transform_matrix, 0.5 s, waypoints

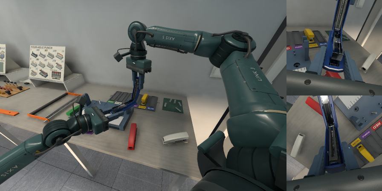R 471 -222 1130, -1 4 -100, 97 26 0, 31. L 440 -104 1043, 24 -95 -21, -97 -25 1, 34. Base. Camera 107 -44 1340, 72 -41 -55, -49 -87 0
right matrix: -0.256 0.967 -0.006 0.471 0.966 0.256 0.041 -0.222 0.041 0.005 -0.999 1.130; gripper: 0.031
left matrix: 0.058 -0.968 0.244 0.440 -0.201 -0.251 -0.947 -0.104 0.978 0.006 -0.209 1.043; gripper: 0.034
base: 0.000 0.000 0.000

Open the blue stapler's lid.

right matrix: -0.227 0.966 -0.124 0.482 0.845 0.259 0.468 -0.261 0.484 0.002 -0.875 1.085; gripper: 0.026
left matrix: 0.050 -0.968 0.245 0.440 -0.192 -0.250 -0.949 -0.102 0.980 0.001 -0.198 1.046; gripper: 0.020
